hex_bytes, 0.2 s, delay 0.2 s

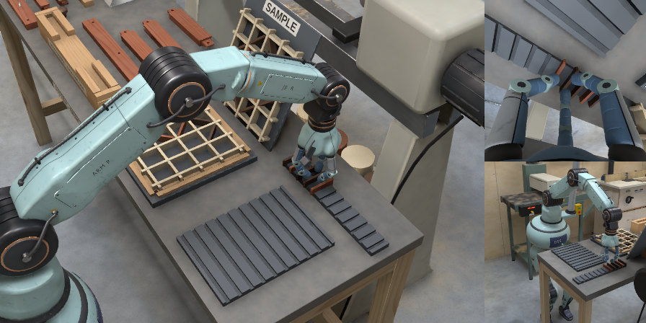R 163 1031 987, 0 100 0, -57 0 82, 21, tips 0 -19 146, 16 9 147, -16 9 147. Base. Camera 1092, 0 71 70, 100 1 0

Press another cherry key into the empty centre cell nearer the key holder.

7E77F182B7F680F814D97800800800800800800800800800800800800
